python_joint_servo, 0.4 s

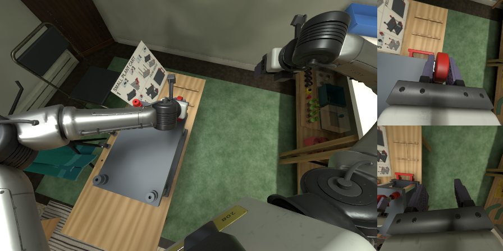R joints 44 86 -25 138 -103 100 76, 369 -416 529, 36 -21 -91, -49 -87 0, 58. L joints 99 7 -114 110 43 -50 -97, 477 -128 397, 50 -48 -72, -69 -72 0, 26. Torso joints 509. Base. Head -29 69. Camera 209 -27 872, 32 -17 -93, -48 -88 0
right.servo_j([0.764, 1.499, -0.441, 2.406, -1.797, 1.740, 1.325])
right.gripper.move(0.058)
left.servo_j([1.728, 0.127, -1.982, 1.912, 0.743, -0.871, -1.685])
left.gripper.move(0.026)
torso.move(0.509)
base.move(0.000, 0.000, 0.000)
head.move(-0.498, 1.200)

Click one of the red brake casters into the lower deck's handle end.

left.servo_j([1.702, 0.124, -1.994, 1.901, 0.712, -0.863, -1.682])
left.gripper.move(0.000)
